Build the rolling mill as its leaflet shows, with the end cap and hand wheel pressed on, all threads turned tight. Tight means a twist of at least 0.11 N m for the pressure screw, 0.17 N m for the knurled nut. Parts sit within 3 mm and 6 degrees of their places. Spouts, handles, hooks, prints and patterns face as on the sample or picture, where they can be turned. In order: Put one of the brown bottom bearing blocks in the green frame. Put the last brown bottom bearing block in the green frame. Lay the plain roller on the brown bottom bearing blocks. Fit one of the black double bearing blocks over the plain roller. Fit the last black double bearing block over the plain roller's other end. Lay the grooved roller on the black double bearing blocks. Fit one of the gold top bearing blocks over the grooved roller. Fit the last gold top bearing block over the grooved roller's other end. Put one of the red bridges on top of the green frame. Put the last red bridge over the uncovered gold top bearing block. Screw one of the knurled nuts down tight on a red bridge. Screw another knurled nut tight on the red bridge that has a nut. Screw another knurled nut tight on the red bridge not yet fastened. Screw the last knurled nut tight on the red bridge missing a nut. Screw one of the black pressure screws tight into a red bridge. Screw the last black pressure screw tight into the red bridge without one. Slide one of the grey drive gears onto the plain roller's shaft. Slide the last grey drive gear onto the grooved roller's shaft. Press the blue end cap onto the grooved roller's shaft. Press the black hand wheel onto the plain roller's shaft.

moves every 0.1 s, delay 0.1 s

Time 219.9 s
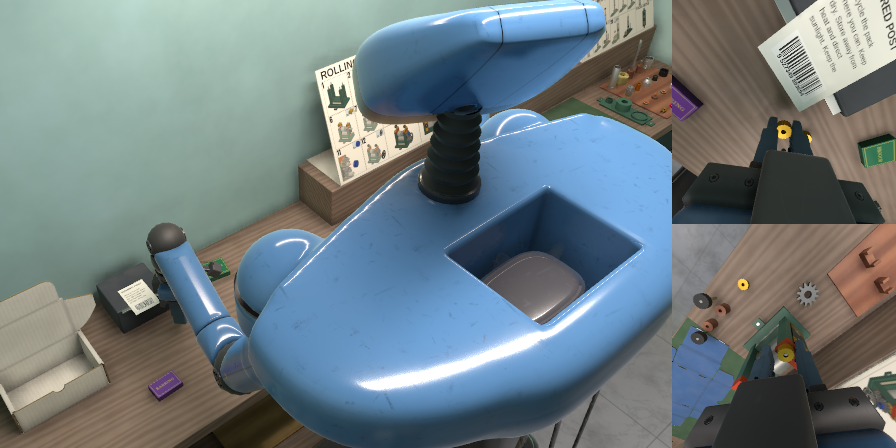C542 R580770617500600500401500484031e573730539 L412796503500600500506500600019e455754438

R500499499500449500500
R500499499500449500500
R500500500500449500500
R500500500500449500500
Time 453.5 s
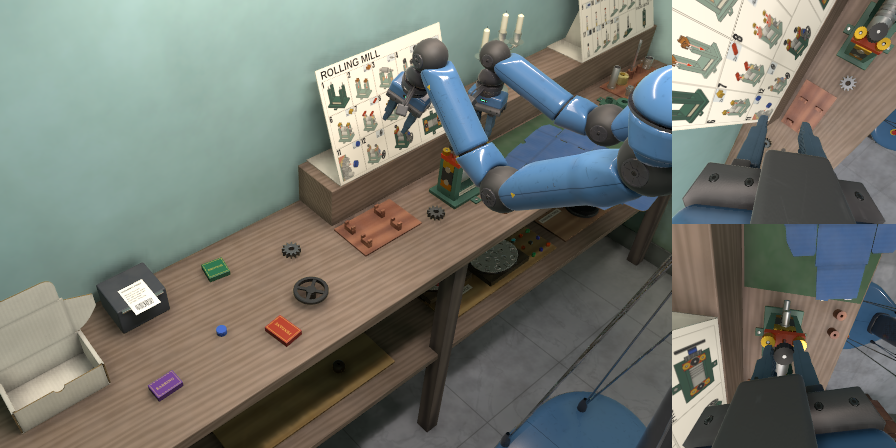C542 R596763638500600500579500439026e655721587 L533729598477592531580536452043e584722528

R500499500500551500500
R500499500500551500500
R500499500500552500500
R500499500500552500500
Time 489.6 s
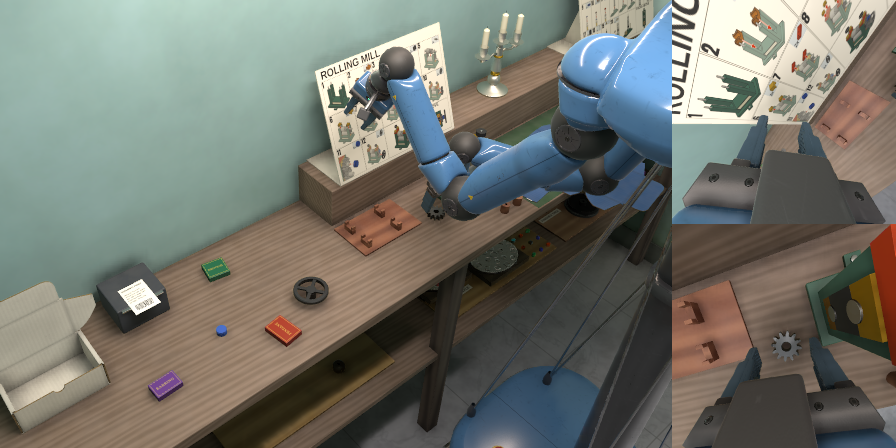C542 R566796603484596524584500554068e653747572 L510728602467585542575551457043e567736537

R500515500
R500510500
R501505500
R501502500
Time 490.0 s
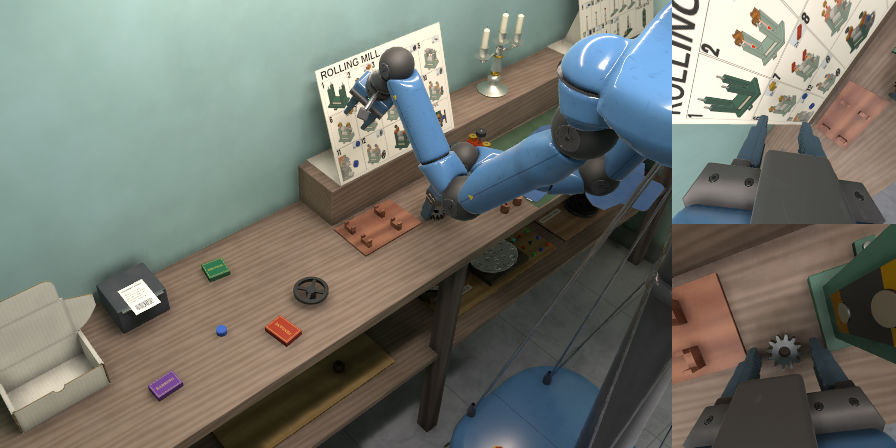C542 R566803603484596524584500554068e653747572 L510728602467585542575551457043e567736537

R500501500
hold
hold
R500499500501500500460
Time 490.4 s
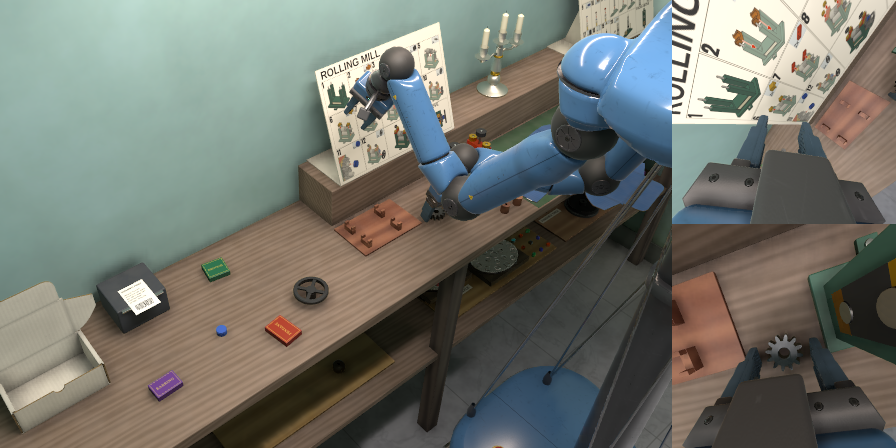C542 R566804603484596524584500554068e653747572 L510728602467585542575551457043e567736537

R500499500501500500460
R501500499500500500460
hold
R500500500500500500460
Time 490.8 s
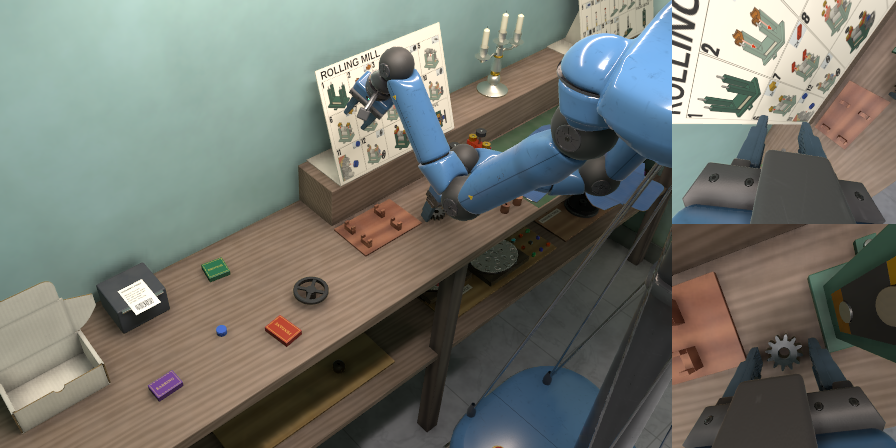C542 R566804603484596525584500554058e653747572 L510728602467585542575551457043e567736537

R500500500500500500460
R500500500500500500490
R500500500500500500490
R500499500500500500490
R500496500
R500491500500500501500
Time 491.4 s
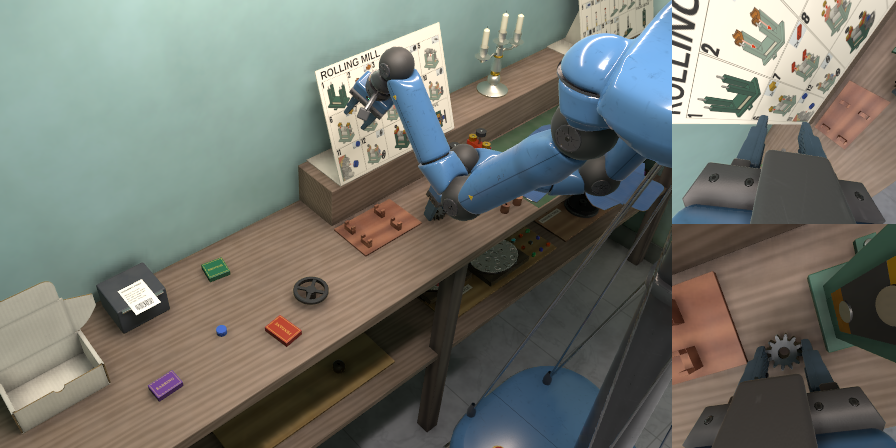C542 R566804603485596525584500554047e653747572 L510728602467585542575551457043e567736537

R504484499499501502500
R509479497497503503500
R515479496494505505500
R521481495492508507500
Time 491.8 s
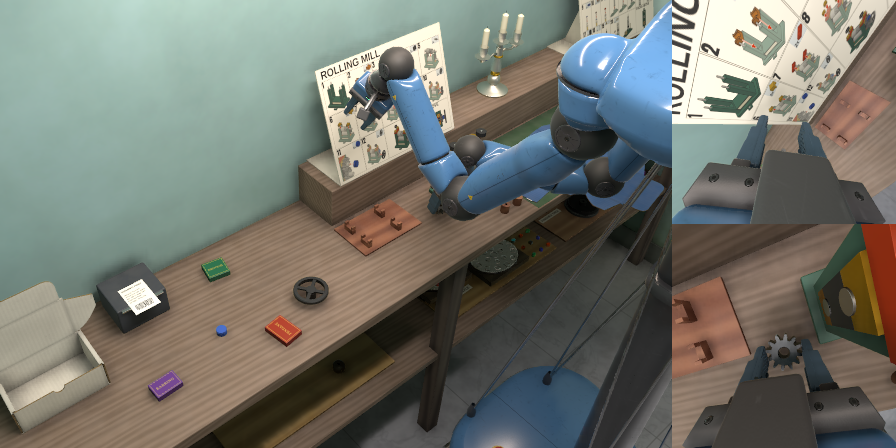C542 R568796602481596522586505551047e656748572 L510728602467585542575551457043e567736537

R525484493491510509500
R527487492490510510500
R529489492488510509500
R529490492488510509500
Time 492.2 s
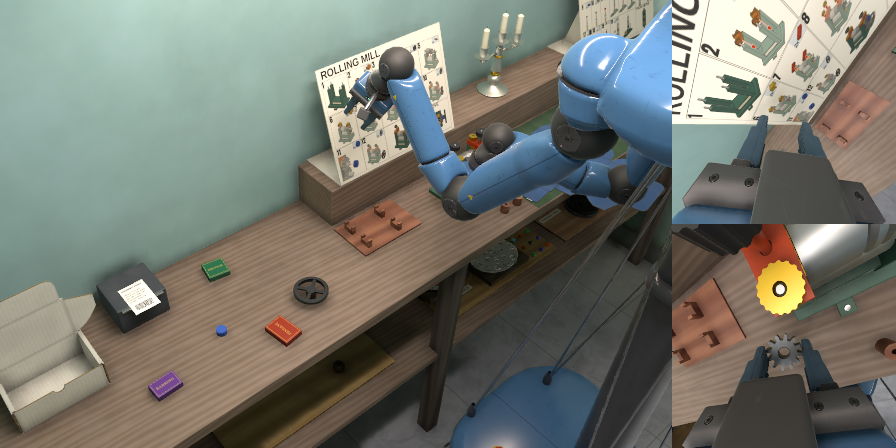C542 R580790599470595511590524536047e670752570 L510728602467585542575551457043e567736537

R528490493488510509500
R528489495487510508500
R526490500486510507500
R525493506486510507500
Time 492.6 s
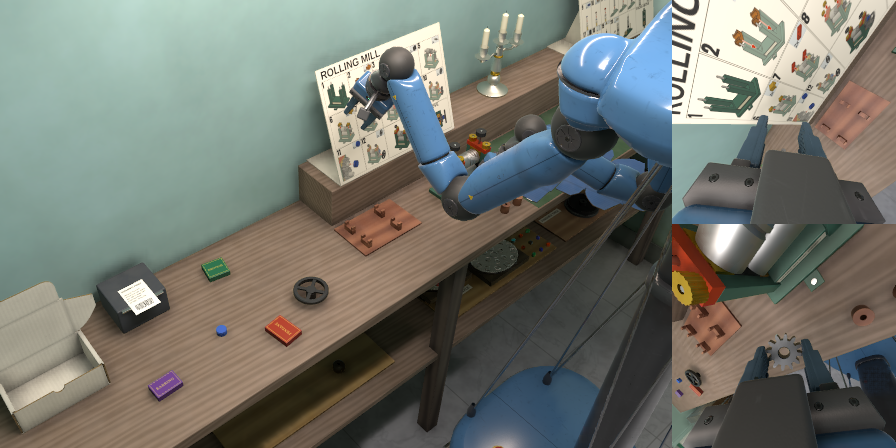C542 R593785596459591498590541515047e685753566 L510728602467585542575551457043e567736537

R523494513486510506500
R521495518486509506500
R521496521485509506500
R521497522485509505500
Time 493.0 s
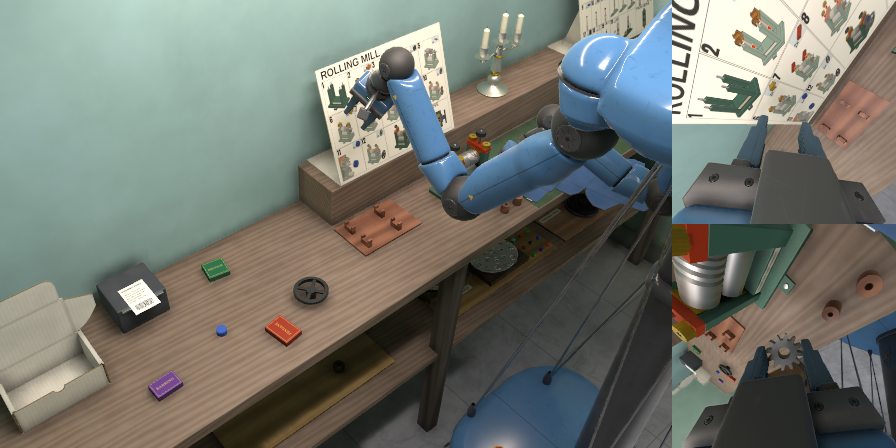C542 R603783603449584485586551492047e691753562 L510728602467585542575551457043e567736537

R520496522485508504500
R520495522485508504500
R521495522484508504500
R521496522484507503500
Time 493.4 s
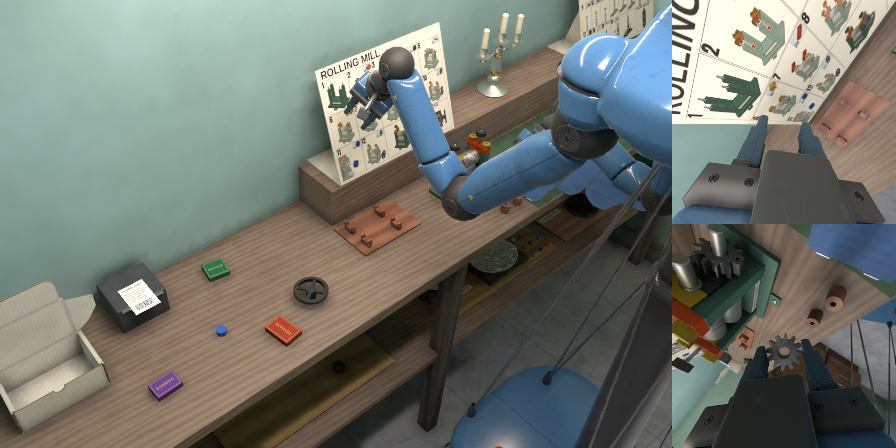C542 R612781613440575473579552468047e689753562 L510728602467585542575551457043e567736537

R521496523484507503500
R520496522484507502500
R517496522484506502500
R513496523484505502500
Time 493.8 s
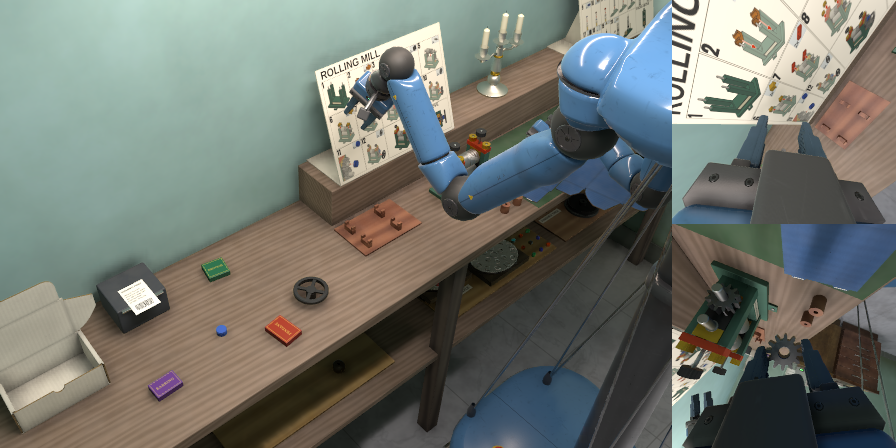C542 R621779623433564462573545448047e686753569 L510728602467585542575551457043e567736537

R504498522484505502500
R496499521484504501500
R488500521483504500500
R482501522482504500500
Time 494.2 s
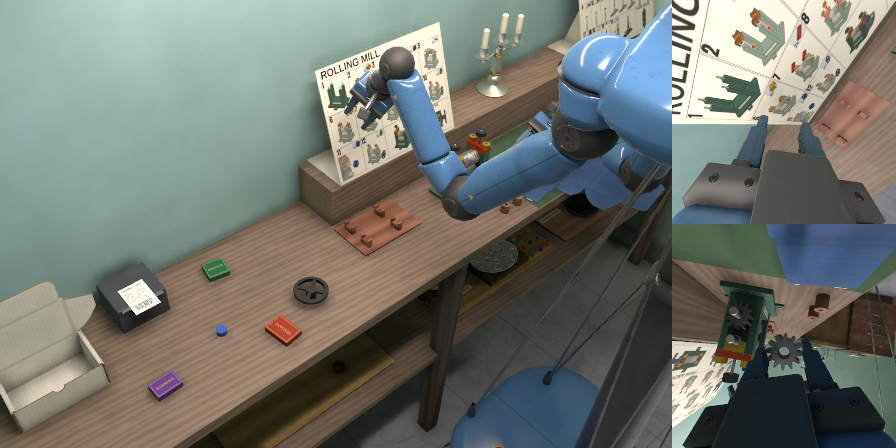C542 R622778633429551452568531433047e683752581 L510728602467585542575551457043e567736537

R480501522482503500500
R480501523483503500500
R481501522485503500500
R484501518487502499500
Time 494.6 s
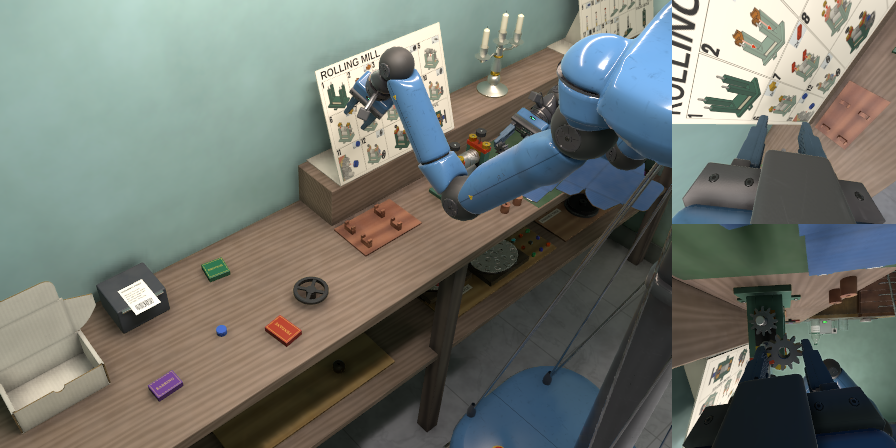C542 R613779643426536443564511424047e678747598 L510728602467585542575551457043e567736537

R489501512490501499500
R493500507494501500500
R497499503497500500500
hold
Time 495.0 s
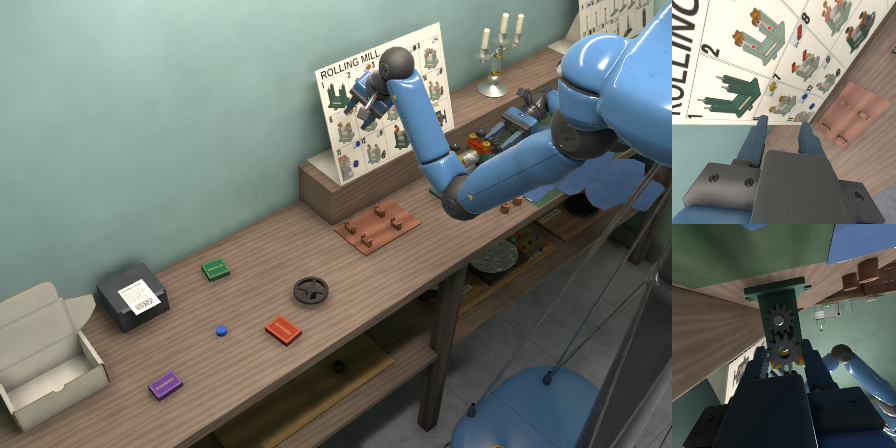C542 R608779648426529440563500422047e674742609 L510728603467585542575551457043e567736537

hold
hold
R499500499
R496500497
R494499495
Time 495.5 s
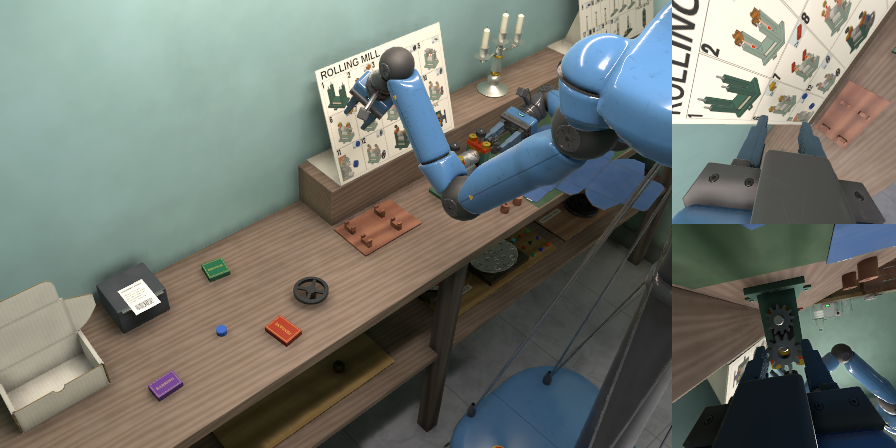C542 R608780648426529439563500423047e674741609 L510728602467585542575551457043e567736537

R493499494
R493499494500500499500
R494499495
R495500495
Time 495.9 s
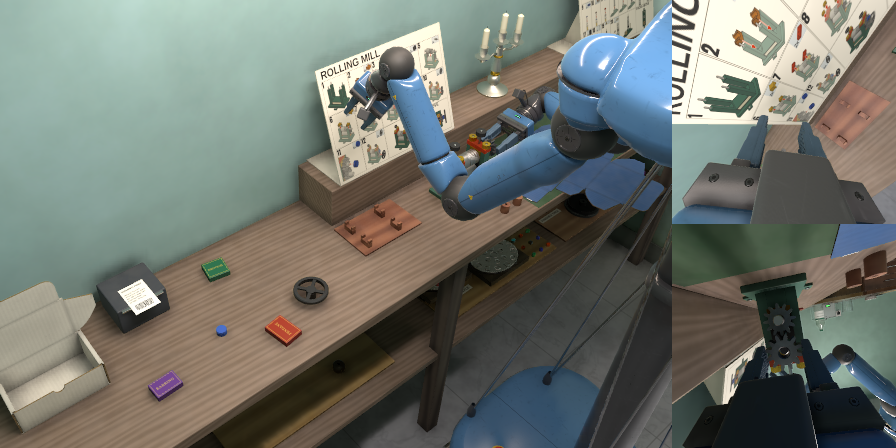C542 R605779645426529439563499423047e673742608 L510728602467585542575551457043e567736537

R495500495
R494500494
R494500494
R494500494
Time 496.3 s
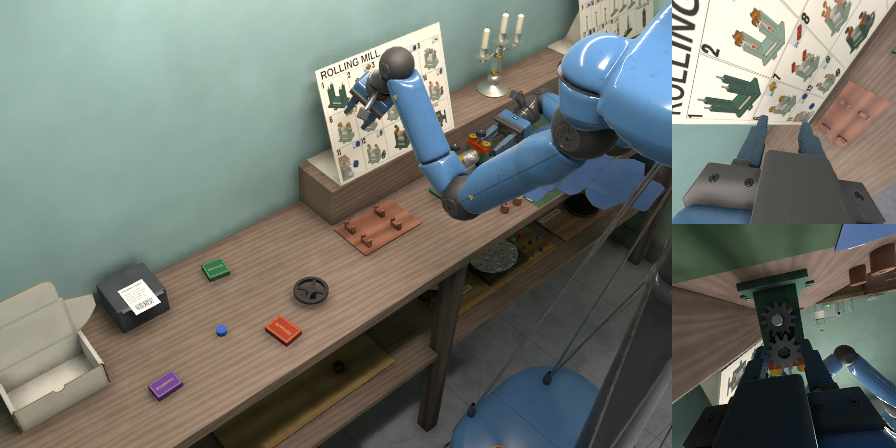C542 R603779643426529439563499423047e672743606 L510728603467585542575551457043e567736537

R495500494
R496500496
R497500497
hold
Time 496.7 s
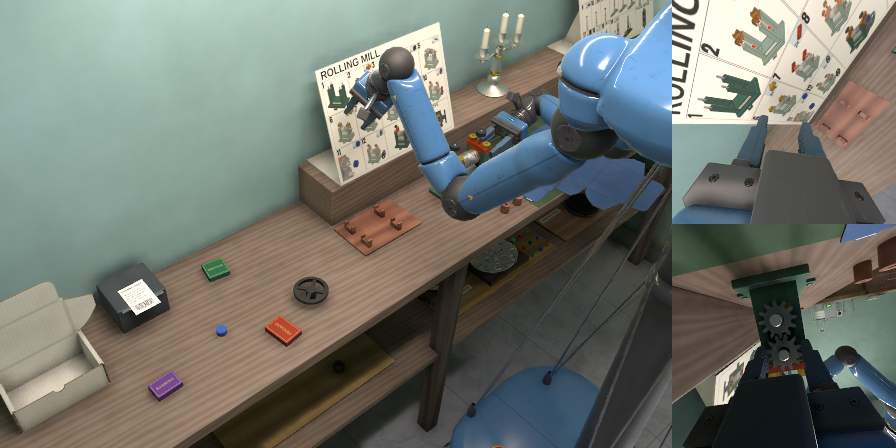C542 R600779641426530439563499423047e672743604 L510728602467585542575551457043e567736537

hold
hold
R500500499501500500540
R500500499501500500540
R500500499500500500540
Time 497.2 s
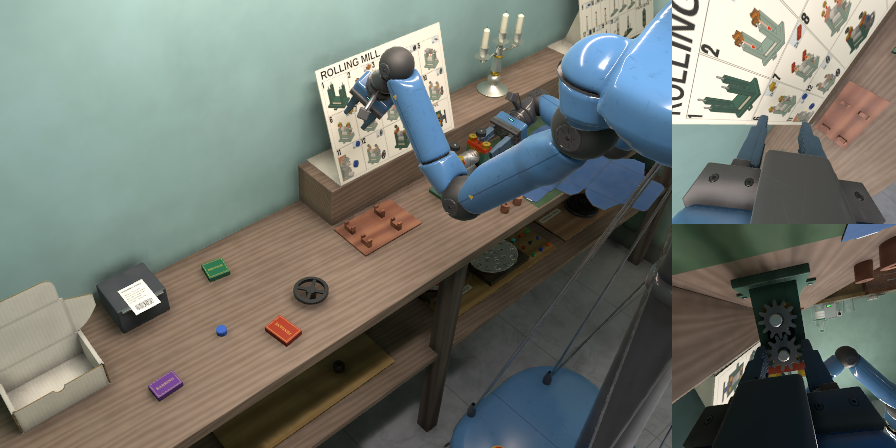C542 R600779641426530439563500423047e672743604 L510728603467585542575551457043e567736537

R500500499500500500540
R500499499500500500536
R500499500
hold
